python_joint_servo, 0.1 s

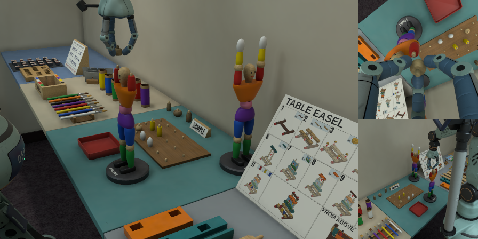R joints -7 -3 116 -1 60 -40, 358 44 370, -1 0 -100, 67 74 0, 22, tips 0 -19 146, 16 8 147, -17 10 147. Torso joints 287. Base. Camera 318 -963 593, 20 90 -40, 98 -20 2
arm.servo_j([-0.124, -0.044, 2.025, -0.015, 1.043, -0.702])
arm.gripper.move(0.022)
arm.move_thumb(0.000, -0.019, 0.146)
arm.move_index(0.016, 0.008, 0.147)
arm.move_middle(-0.017, 0.010, 0.147)
torso.move(0.287)
base.move(0.000, 0.000, 0.000)

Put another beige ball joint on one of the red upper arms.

arm.servo_j([-0.108, -0.035, 2.058, -0.022, 1.002, -0.716])
arm.gripper.move(0.007)
arm.move_thumb(0.000, -0.017, 0.146)
arm.move_index(0.013, 0.006, 0.145)
arm.move_middle(-0.014, 0.008, 0.145)
